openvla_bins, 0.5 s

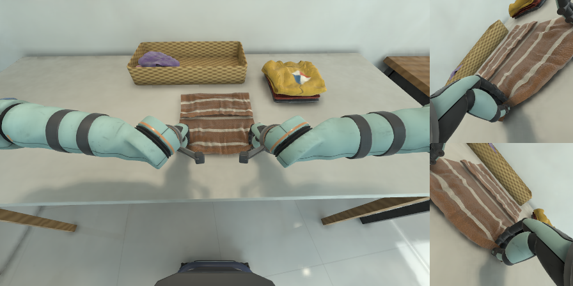R 115 8 469, 0 52 85, -5 -85 52, 2, tips 14 34 103, 18 49 104, 3 49 104. L -89 9 467, 0 52 85, -5 85 -52, 1, tips 13 -36 102, 17 -49 104, 3 -49 104. Base. Head 0 34. Camera 399, 0 -58 -81

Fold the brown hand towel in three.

127 97 109 125 128 128 0 128 129 128 128 128 128 128 127 128 128 96 109 126 128 128 0 128 128 128 128 128 128 128 128 128 128 128 128 128 128
